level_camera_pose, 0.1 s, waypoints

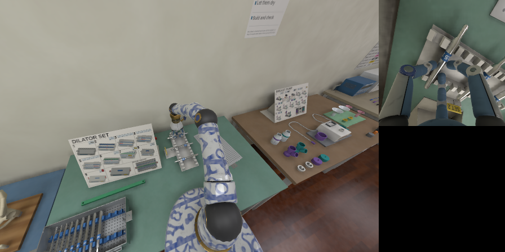R -92 732 651, 0 100 0, 35 0 -94, 23, tips 0 -20 147, 17 10 147, -17 10 147. Base. Camera 768, 0 70 72, 100 0 0
R477683413500600500535500406023t500500500i500500500m500500500 B500500500

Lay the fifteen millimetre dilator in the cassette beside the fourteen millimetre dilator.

R477684413500600500534500406023i498500499m499500500 B501500500
